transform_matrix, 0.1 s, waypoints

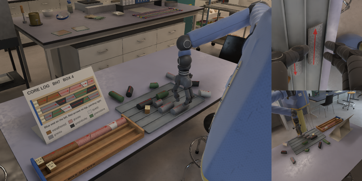R 439 -527 80, -5 2 -100, -94 34 5, 36, tips 0 -30 176, 15 29 178, -15 28 178. Base. Camera 101 650 857, 42 -75 -51, -87 -49 0
matrix: -0.345 -0.937 -0.047 0.439 -0.939 0.345 0.016 -0.527 0.001 0.049 -0.999 0.080; gripper: 0.036; thumb: 0.000 -0.030 0.176; index: 0.015 0.029 0.178; middle: -0.015 0.028 0.178
base: 0.000 0.000 0.000

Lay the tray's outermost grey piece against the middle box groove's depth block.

matrix: -0.345 -0.937 -0.047 0.443 -0.939 0.345 0.016 -0.530 0.001 0.049 -0.999 0.060; gripper: 0.047; thumb: 0.000 -0.036 0.176; index: 0.015 0.034 0.178; middle: -0.015 0.034 0.178
base: 0.000 0.000 0.001
